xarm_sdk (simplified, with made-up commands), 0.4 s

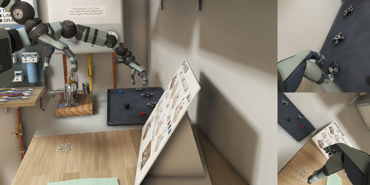R 402 -209 248, 0 0 -100, 100 0 0, 81, tips 13 -10 103, 18 89 104, 3 90 105, -11 90 102. L 653 410 47, 1 0 -100, -95 31 -1, 43, tips 12 -11 105, 20 -67 105, 6 -67 105, -8 -34 56. Base. Camera 663 -1212 433, -1 97 -26, 100 0 -2
right.set_servo_cartesian([402.2, -209.2, 248.5, -179.9, 0.1, 90.0])
right.set_gripper_position(850)
right.move_thumb(12.5, -10.4, 103.3)
right.move_index(17.7, 89.0, 104.3)
right.move_middle(3.3, 89.6, 105.3)
right.move_ring(-10.5, 89.9, 102.2)
left.set_servo_cartesian([652.8, 410.0, 47.4, -179.6, 0.4, -108.2])
left.set_gripper_position(454)
left.move_thumb(12.5, -11.4, 104.5)
left.move_index(19.6, -67.3, 105.1)
left.move_middle(5.5, -66.8, 105.1)
left.move_ring(-8.3, -34.0, 55.8)
base.move(0.0, 0.0, 0.0)

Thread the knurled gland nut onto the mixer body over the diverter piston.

right.set_servo_cartesian([402.5, -209.1, 248.4, -180.0, 0.0, 90.0])
left.set_servo_cartesian([651.7, 403.0, 19.3, -179.6, 0.4, -108.3])
left.set_gripper_position(374)
left.move_thumb(12.5, -16.4, 104.5)
left.move_index(19.6, -62.3, 105.1)
left.move_middle(5.5, -61.8, 105.1)
left.move_ring(-9.1, -34.0, 55.4)
base.move(-0.1, 0.0, 0.0)
